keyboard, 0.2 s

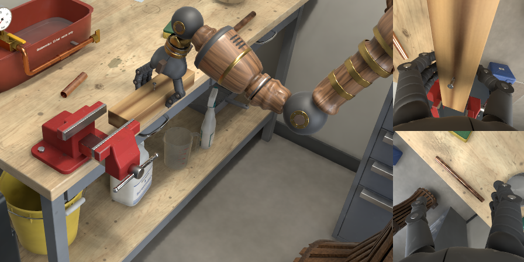R 260 743 1701, -29 95 -12, -27 4 96, 126, tips 0 -75 145, 23 74 147, 0 74 147, -23 74 147. L -21 858 1169, -26 96 9, 80 27 -54, 66, tips 0 41 144, 23 -42 147, 0 -43 147, -23 -43 146. Camera 957, 6 64 77, 100 -10 0

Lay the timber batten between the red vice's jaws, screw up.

L> a13 f2 s19 x15
